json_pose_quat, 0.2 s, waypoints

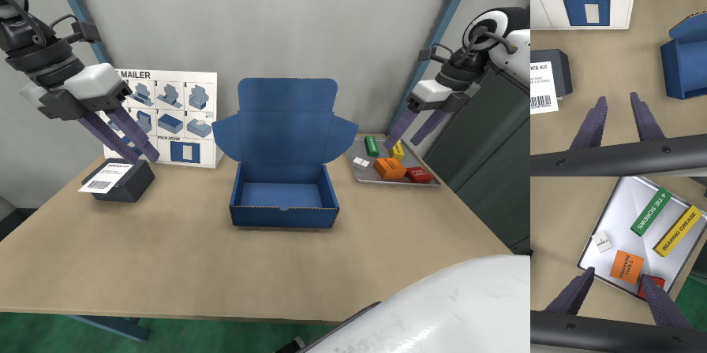R 397 -588 131, 17 -2 -99, -20 -98 -1, 81. L 551 60 183, 8 -23 -97, -47 -87 17, 40. Base. Head -25 42. Camera 145 -36 418, 67 -32 -67, -43 -90 0
{"right": {"position": [0.397, -0.588, 0.131], "rotation": [0.004, 0.992, -0.098, 0.085], "gripper": 0.081}, "left": {"position": [0.551, 0.060, 0.183], "rotation": [0.104, 0.964, -0.236, 0.066], "gripper": 0.040}, "base": [0.000, 0.000, 0.000], "head": [-0.442, 0.735]}

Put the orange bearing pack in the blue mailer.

{"right": {"position": [0.404, -0.603, 0.099], "rotation": [0.015, 0.983, -0.161, 0.087]}, "left": {"rotation": [0.103, 0.964, -0.235, 0.064]}, "head": [-0.440, 0.735]}
